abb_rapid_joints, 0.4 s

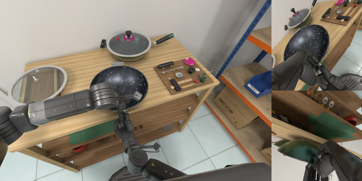R joints -7 13 -54 105 -71 -45 -87, 377 -14 71, 91 2 41, 38 29 -88, 0, tips 17 40 106, 18 59 107, 7 44 68, -10 41 60, -22 40 54. L joints 59 25 -82 114 40 -86 78, 367 -3 90, -23 -7 -97, -96 17 21, 42, tips 15 -17 124, 21 -76 125, 4 -72 125, -12 -71 122, -27 -71 109. Torso joints 387. Base. Head -10 52. Camera 64 -13 632, 61 -11 -79, -17 -98 0
T_ROB_R: MoveAbsJ [-6.8,13.2,-53.9,105.2,-70.5,-44.9,-87.5], vmax, fine, tool0;
T_ROB_R: g_MoveTo 0.0;
T_ROB_R: Set_thumb [17.5,40.1,105.8];
T_ROB_R: Set_index [18.3,58.7,107.4];
T_ROB_R: Set_middle [6.8,43.9,68.0];
T_ROB_R: Set_ring [-9.7,41.2,60.0];
T_ROB_R: Set_little [-21.6,40.0,54.5];
T_ROB_L: MoveAbsJ [59.4,24.6,-81.6,114.5,39.8,-85.6,78.2], vmax, fine, tool0;
T_ROB_L: g_MoveTo 42.3;
T_ROB_L: Set_thumb [15.3,-16.7,124.3];
T_ROB_L: Set_index [21.4,-76.5,125.0];
T_ROB_L: Set_middle [3.9,-71.6,125.3];
T_ROB_L: Set_ring [-12.2,-71.4,121.6];
T_ROB_L: Set_little [-27.4,-71.0,109.2];
Set_torso [386.5];
Set_base [0.0,0.0,0.0];
Set_head [-9.9,52.1];

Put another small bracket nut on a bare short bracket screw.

T_ROB_R: MoveAbsJ [-6.5,13.2,-53.7,105.2,-70.0,-44.8,-87.9], vmax, fine, tool0;
T_ROB_R: Set_thumb [18.1,41.9,104.8];
T_ROB_R: Set_index [18.3,57.7,107.4];
T_ROB_R: Set_middle [6.8,43.9,68.1];
T_ROB_R: Set_ring [-9.8,41.2,60.0];
T_ROB_R: Set_little [-21.3,40.1,54.6];
T_ROB_L: MoveAbsJ [59.3,24.6,-81.6,114.3,40.1,-85.5,78.1], vmax, fine, tool0;
T_ROB_L: g_MoveTo 27.8;
T_ROB_L: Set_thumb [15.3,-28.7,122.6];
T_ROB_L: Set_index [21.1,-72.2,124.7];
T_ROB_L: Set_middle [4.2,-68.3,125.0];
T_ROB_L: Set_ring [-12.0,-70.1,121.7];
T_ROB_L: Set_little [-27.4,-70.9,109.1];
Set_base [0.0,0.1,0.0];
